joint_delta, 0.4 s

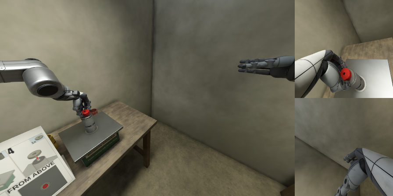R joints 21 65 45 117 -105 80 -80, 507 -414 1230, 67 73 -11, 72 -68 -13, 104, tips 9 -10 133, 25 112 135, 7 113 135, -11 113 131. L joints 115 86 -107 111 -95 54 -129, 585 291 981, 0 0 -100, -100 2 0, 37, tips 14 -23 134, 26 -77 135, 6 -76 135, -11 -72 132. Torso joints 579. Base. Camera 144 -7 1303, 87 -7 -50, -8 -100 0

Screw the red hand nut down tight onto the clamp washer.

R500501500501500500501500 L558371460486449750987498t500500501i500500500m500502500r500501500 B500500500
